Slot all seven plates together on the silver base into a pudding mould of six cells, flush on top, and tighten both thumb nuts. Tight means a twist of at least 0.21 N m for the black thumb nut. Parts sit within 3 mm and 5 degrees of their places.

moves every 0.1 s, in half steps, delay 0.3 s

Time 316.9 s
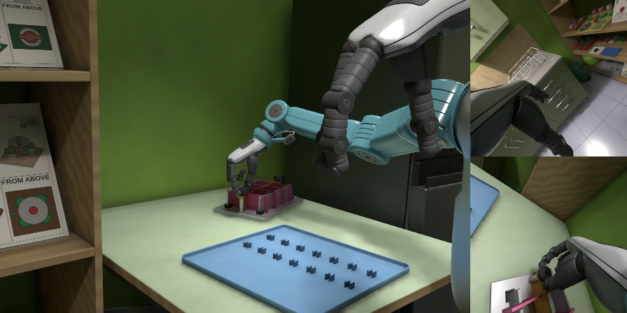C511 R507587569500600500402500482004t502532625i528558626m507543572e582546529 L529521346501600500584499554096t515512623i521394624m504394625e591511313

R500500500t511509498i494492498
Rt509510498
Rt505500500i498501500
Rt503497499i499504499
Rt502496499i500505499
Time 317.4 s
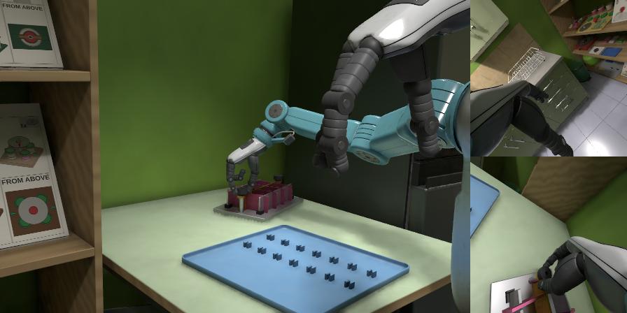C511 R506587569500600500402500482012t512526625i517563626m507543572e582546529 L529521346501600500584499554096t515512623i521394624m504394625e591511313

Rt497497500i503503500
Rt489500500i510500500
Rt484505500i515495500
Rt485508500i514492500
Rt493509500i507492500
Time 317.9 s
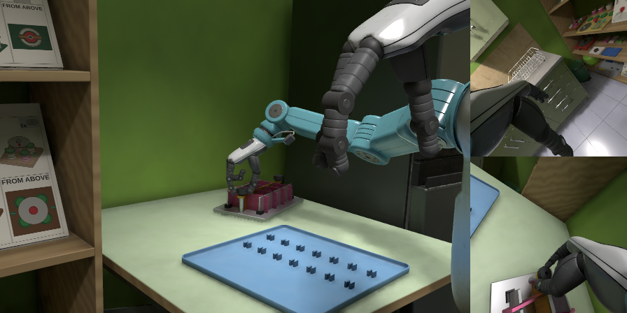C511 R506587569500600500402500482017t517524624i515568625m507543572e582546529 L529521346501600500584499554096t515512623i521394624m504394625e591511313

Rt501510500i499491499
Rt507510499i494490498
Rt509507500i494492498
Ri495494498
Rt508505500i495494498
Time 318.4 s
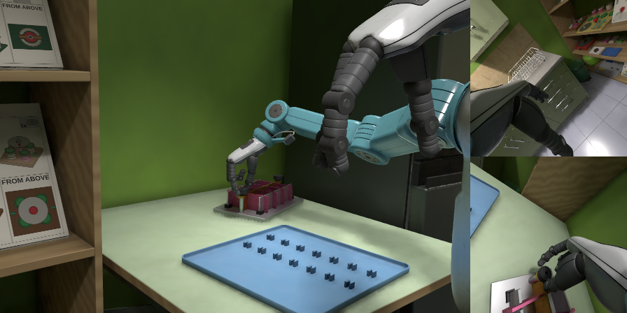C511 R507587569500600500402500482004t500532625i531559626m507543572e582546529 L529521346501600500584499554096t515512623i521394624m504394625e591511313

Rt510505499i495495498
Rt511505498i494495497
Rt512506498i493495497
Rt512507498i493494497
Rt512508498i494493498
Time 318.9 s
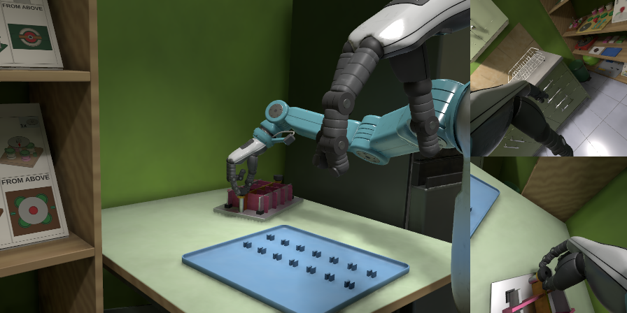C511 R507587569500600500402500482005t502531625i527559626m507543572e582546529 L529521346501600500584499554096t515512623i521394624m504394625e591511313

hold
Rt506500500i497500500
Rt504498500i498502500
Rt502496500i498504500
Rt499497499i500504499
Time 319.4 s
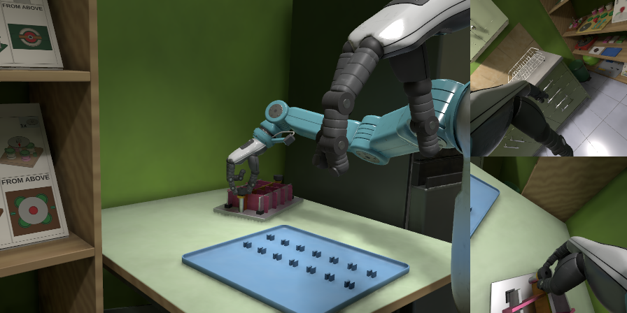C511 R506587569500600500402500482012t512527625i518564626m507543572e582546529 L529521346501600500584499554096t515512623i521394624m504394625e591511313

Rt492499499i507502499
Rt485503500i513497500
Rt483507500i515493500
Rt489508500i510492500
Rt498509500i502492499
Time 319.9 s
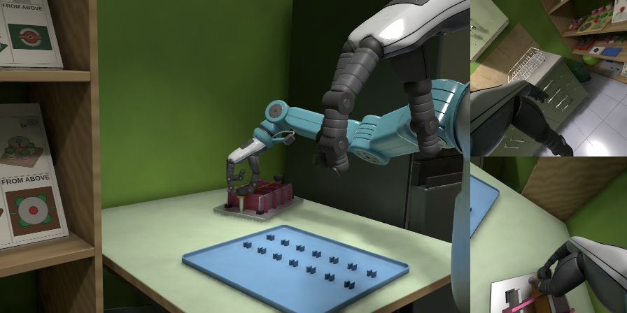C511 R506587569500600500402500482017t514523624i517568625m507543572e582546529 L529521346501600500584499554096t515512623i521394624m504394625e591511313

Rt506510499i496491498
Rt508510499i494490498
Rt508506500i495493499
Rt508505500i495494498
Rt509505499i495495497
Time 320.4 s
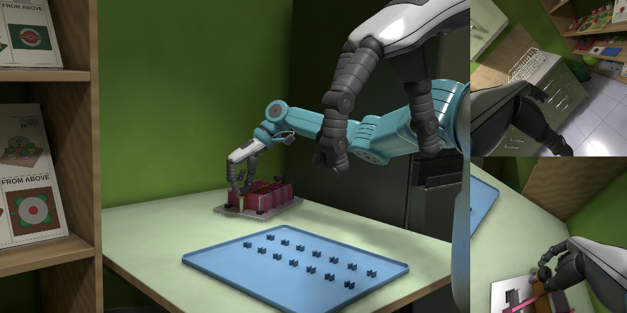C511 R507587569500600500402500482003t500533625i530558625m507543572e582546529 L529521346501600500584499554096t515512623i521394624m504394625e591511313

R500502500t510505499i494495497
Rt512505498i494495497
Rt512506498i493495498
Rt512508498i493494498
Rt511509498
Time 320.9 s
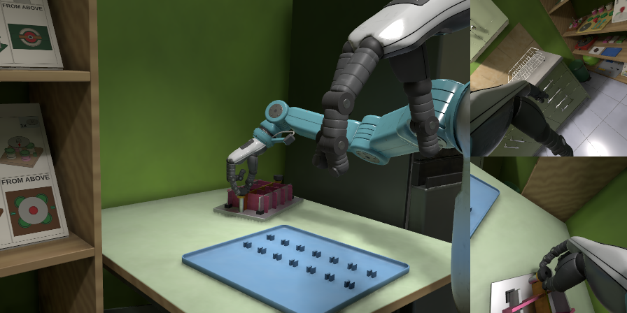C511 R506587569500600500402500482006t503531625i526559625m507543572e582546529 L529521346501600500584499554096t515512623i521394624m504394625e591511313

Rt509510498
Rt505500500i498501500
Rt503496500i498504500
Ri499505500
Rt495497500i504503500
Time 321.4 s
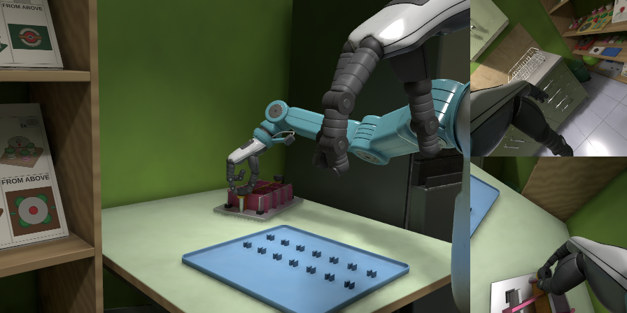C511 R506587569500600500402500482012t514527625i516564626m507543572e582546529 L529521346501600500584499554096t515512623i521394624m504394625e591511313

Rt488501500i511499500
Rt483506500i515494500
Rt486508499i513492499
Rt494509499i505492499
Rt503510499i498491498
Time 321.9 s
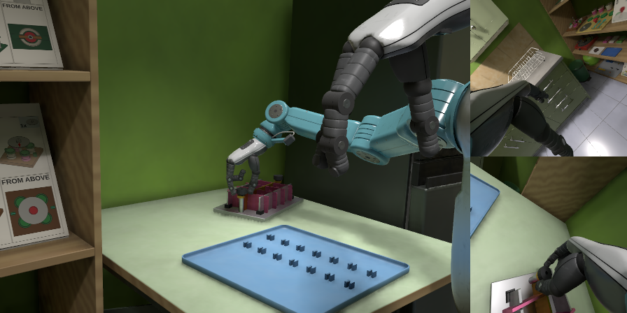C511 R507587569500600500402500482018t511523625i520568626m507543572e582546529 L529521346501600500584499554096t515512623i521394624m504394625e591511313

Rt508510499i494490498
Rt509506500
Ri495494499
Rt509505500i495495498
Rt510505499i494495497
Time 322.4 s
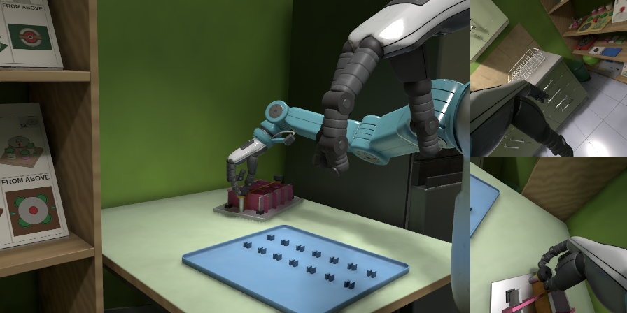C511 R507587569500600500402500482002t500533624i530557625m507543572e582546529 L529521346501600500584499554096t515512623i521394624m504394625e591511313

Rt511505498i493495497
Rt512506498i493495497
Rt512507498i493494498
Rt512509498i495492498
Rt510510498
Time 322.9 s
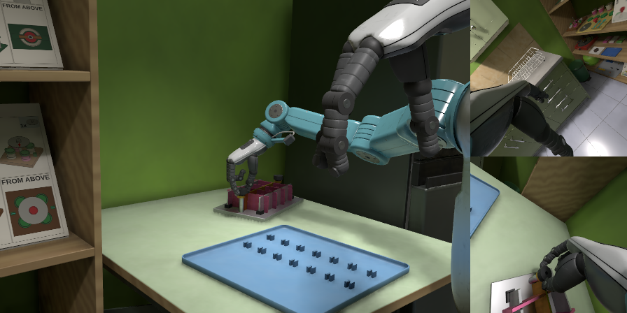C511 R506587569500600500402500482006t503530625i525560626m507543572e582546529 L529521346501600500584499554096t515512623i521394624m504394625e591511313

Rt506500500i498500500
Rt503497500i498503500
Rt502496500i499505500
Rt498497499i502503499
Rt490500500i508501500
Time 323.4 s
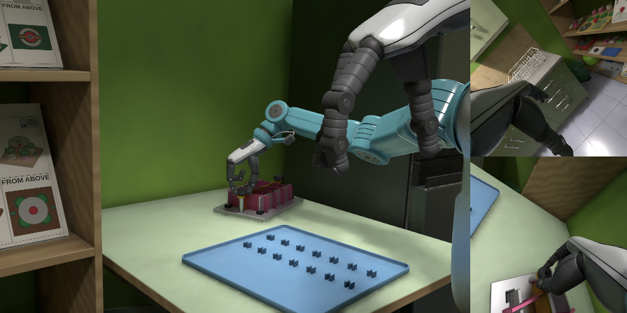C511 R506587569500600500402500482012t515527625i516564626m507543572e582546529 L529521346501600500584499554096t515512623i521394624m504394625e591511313

Rt485504500i514496500
Rt484508500i515493500
Rt491508499i509492499
Rt499509500i500491499
Rt506510499i495490498
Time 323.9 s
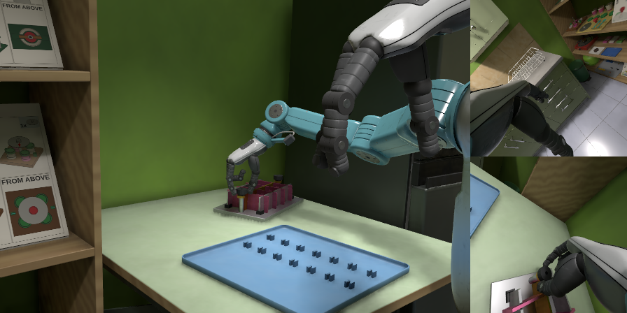C511 R506587569500600500402500482016t508524625i523567626m507543572e582546529 L529521346501600500584499554096t515512623i521394624m504394625e591511313

Rt508510500i494490498
Rt508506500i495494498
Rt509505500
Rt509505499i494495498
Rt511505498i494495497
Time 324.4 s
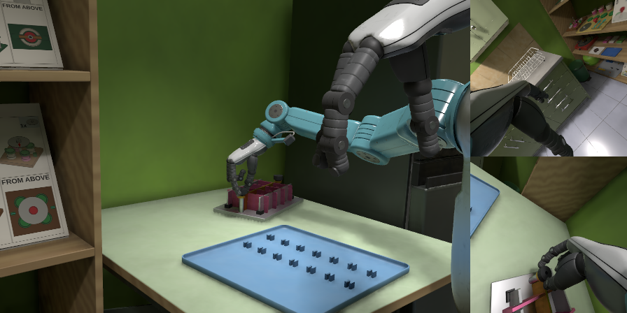C511 R507587569500600500402500482002t501533625i530557626m507543572e582546529 L529521346501600500584499554096t515512623i521394624m504394625e591511313

Rt512505498i493495497
Rt512507498i493494497
Rt512508498i493493498
Rt511509498
hold
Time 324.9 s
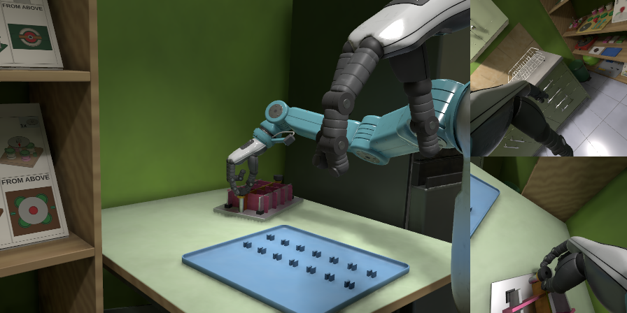C511 R506587569500600500402500482008t505529624i524561626m507543572e582546529 L529521346501600500584499554096t515512623i521394624m504394625e591511313

Rt504499500i498502500
Rt502496500i498505500
Rt500496499i499504499
Rt494498499i506502499
Rt487502500i513498500
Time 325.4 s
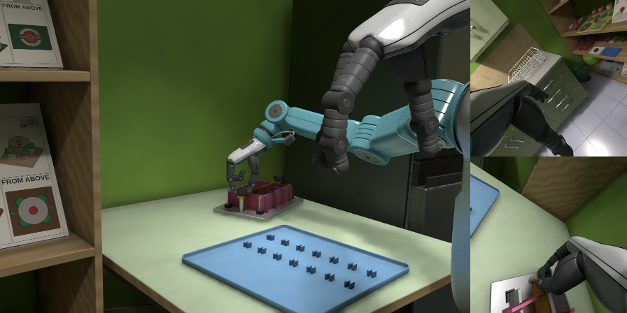C511 R506587569500600500402500482012t516526625i516564626m507543572e582546529 L529521346501600500584499554096t515512623i521394624m504394625e591511313

Rt483506500i515494500
Rt487508500i511492500
Rt496509500i504492499
Rt504510500i497491499
Rt508510499i494490498
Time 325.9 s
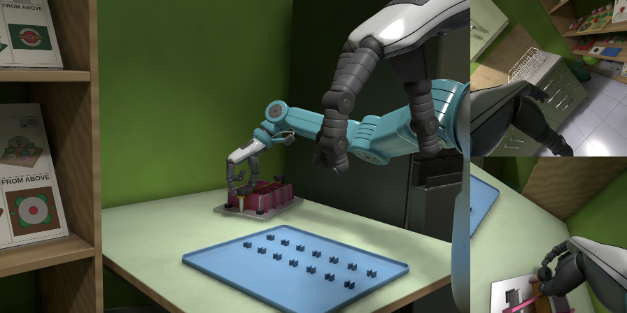C511 R506587569500600500402500482014t504525625i527566626m507543572e582546529 L529521346501600500584499554096t515512623i521394624m504394625e591511313

Rt509506500i495493499
Ri495494498
Rt509505499i495495497
Rt510505499i494495497
Rt512505498i494495497
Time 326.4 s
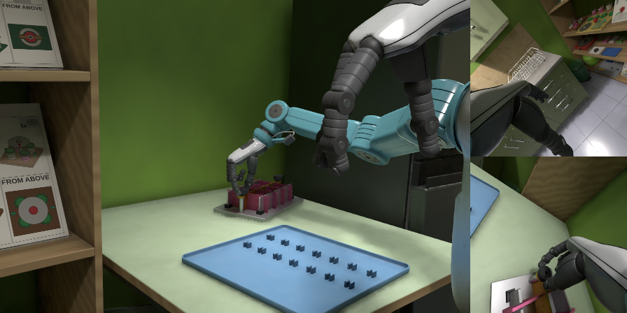C511 R507587569500600500402500482002t501533625i529558626m507543572e582546529 L529521346501600500584499554096t515512623i521394624m504394625e591511313

Rt512506498i493494497
Rt512508498i493493498
Rt511509498i494492498
Rt510510498
Rt505500500i498501500
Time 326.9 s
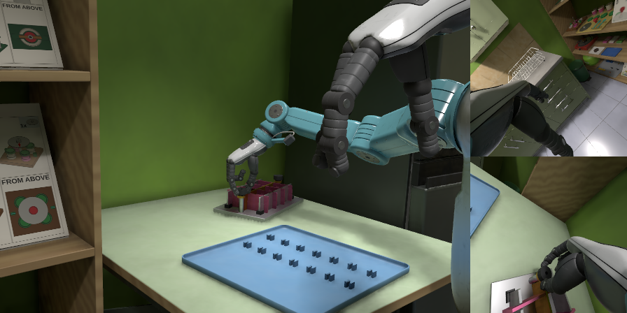C511 R506587569500600500402500482009t507528625i522562626m507543572e582546529 L529521346501600500584499554096t515512623i521394624m504394625e591511313

Rt503497500i499504500
Rt501496499i499504499
Rt496497499i503503499
Rt489500500i510500500
Rt484505500i515496500
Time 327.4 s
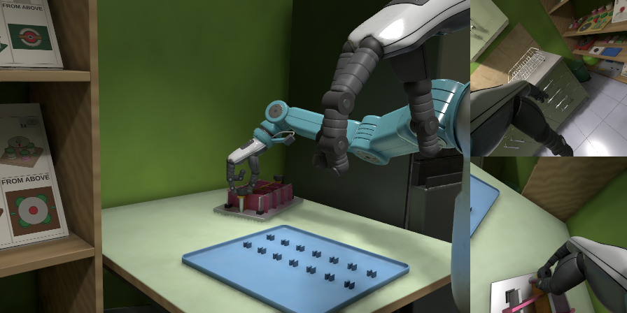C511 R506587569500600500402500482014t516525625i515566626m507543572e582546529 L529521346501600500584499554096t515512623i521394624m504394625e591511313

Rt485508500i514493500
Rt493509500i507492500
Rt501509500i499491499
Rt507510499i494489498
Rt509507500i494492498
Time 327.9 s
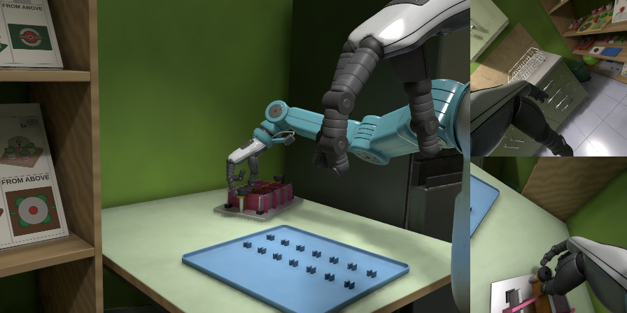C511 R506587569500600500402500482012t501527625i530564626m507543572e582546529 L529521346501600500584499554096t515512623i521394624m504394625e591511313

hold
Rt508505500i495494498
Rt510505499i495495498
Rt511505498i493495497
Rt512506498i493495497
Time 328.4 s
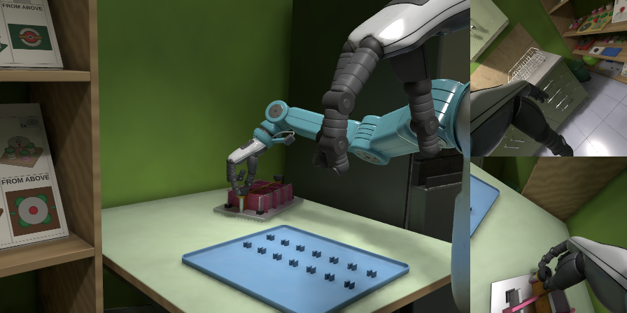C511 R507587569500600500402500482003t501532625i528558626m507543572e582546529 L529521346501600500584499554096t515512623i521394624m504394625e591511313

Rt512507498i493494497
Rt512509498i494493498
Rt511510498
Rt506501500i497500500
Rt503498500i498502500
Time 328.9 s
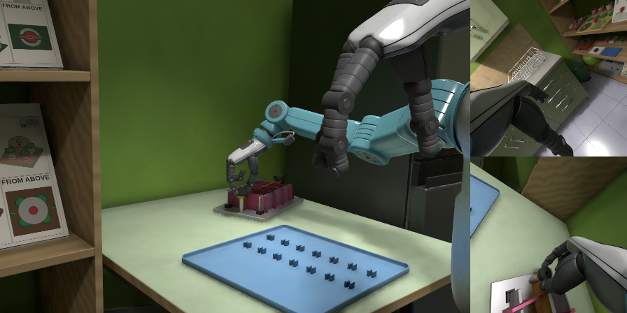C511 R506587569500600500402500482010t508527625i521563626m507543572e582546529 L529521346501600500584499554096t515512623i521394624m504394625e591511313

Rt502496499i499504499
Rt499497499i501503499
Rt492499500i507502500
Rt485503500i513498500
Rt484507500i515493500
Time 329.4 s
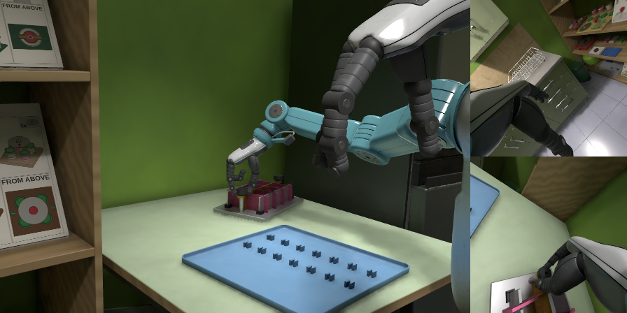C511 R506587569500600500402500482014t516525625i515566626m507543572e582546529 L529521346501600500584499554096t515512623i521394624m504394625e591511313

Rt489508500i510492500
Rt498509500i502491500
Rt505510499i496490498
Rt508510499i494490497
Rt508506500i495494498
